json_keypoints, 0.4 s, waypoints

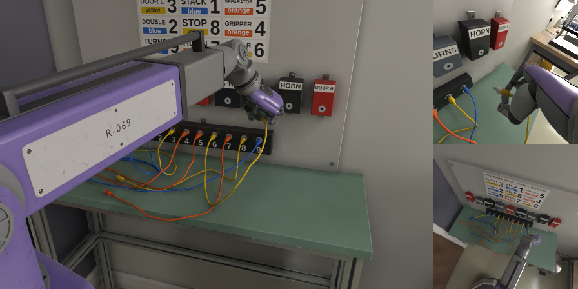R 781 8 1019, 24 27 -93, 56 -82 -9, 0, tips 18 36 104, 19 59 104, 7 33 70, -8 29 64, -17 31 56. Base. Camera -27 -363 1367, 76 49 -42, 54 -84 -1
{"arm": {"points": [751.6, -24.0, 1130.6, 775.1, 16.7, 1019.7, 786.3, 0.2, 1017.9], "thumb": [17.6, 36.1, 103.8], "index": [19.0, 58.9, 103.5], "middle": [6.6, 32.6, 69.7], "ring": [-7.6, 28.9, 64.0], "little": [-16.8, 31.2, 56.2]}, "base": [0.0, 0.0, 0.000]}

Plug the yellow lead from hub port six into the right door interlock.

{"arm": {"points": [838.2, -102.1, 1129.2, 871.0, -69.8, 1017.9, 877.6, -89.1, 1016.1], "thumb": [18.6, 45.2, 98.6], "index": [20.8, 49.6, 97.8], "middle": [6.6, 32.7, 69.6], "ring": [-7.8, 29.0, 63.5], "little": [-16.6, 31.2, 57.4]}, "base": [0.0, 0.1, 0.000]}
